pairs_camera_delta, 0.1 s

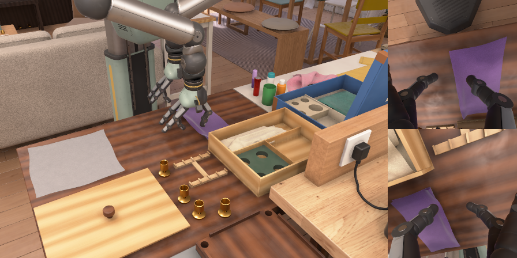R -4 -17 1179, -1 80 60, -96 16 -24, 50, tips 0 -35 145, 23 103 129, 0 33 147, -23 102 129. L -63 -120 1335, 1 86 51, 96 -15 24, 50, tips 0 35 145, 23 -103 129, 0 -34 146, -23 -103 129. Base. Camera 1505, 0 -84 -55

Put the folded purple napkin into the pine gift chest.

R: position x=-6 y=-4 z=+4 rotation rx=+1.5 ry=+5.9 rz=+4.4 grip=+1 thumb thumb_x=+0 thumb_y=+0 thumb_z=+0 index index_x=+0 index_y=+0 index_z=+0 middle middle_x=+0 middle_y=+0 middle_z=+0 ring ring_x=+0 ring_y=+0 ring_z=+0 | L: position x=+20 y=-2 z=+1 rotation rx=-0.8 ry=+6.0 rz=+3.8 grip=+1 thumb thumb_x=+0 thumb_y=+0 thumb_z=+0 index index_x=+0 index_y=+0 index_z=+0 middle middle_x=+0 middle_y=+0 middle_z=+0 ring ring_x=+0 ring_y=+0 ring_z=+0 | base forward=+0 left=+0 turn_left=+0.0
